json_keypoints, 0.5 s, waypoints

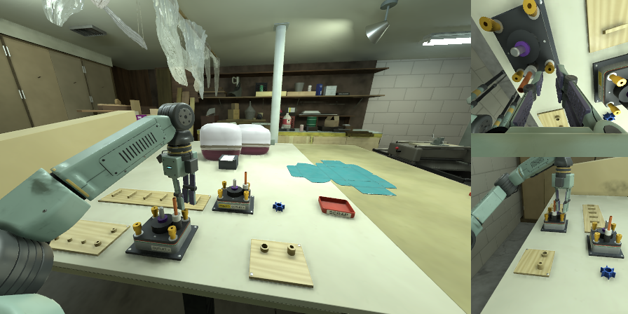R 687 -50 116, 0 0 -100, 68 -74 0, 23. Base. Camera 242 -35 376, 89 -36 -28, -37 -93 0
{"arm": {"points": [687.1, -49.6, 236.5, 672.1, -33.9, 116.5, 701.4, -65.7, 116.4]}, "base": [0.0, 0.0, 0.000]}

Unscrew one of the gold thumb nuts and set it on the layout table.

{"arm": {"points": [689.3, -49.1, 234.7, 685.4, -27.6, 114.7, 692.1, -70.4, 114.7]}, "base": [0.2, -0.1, 0.000]}
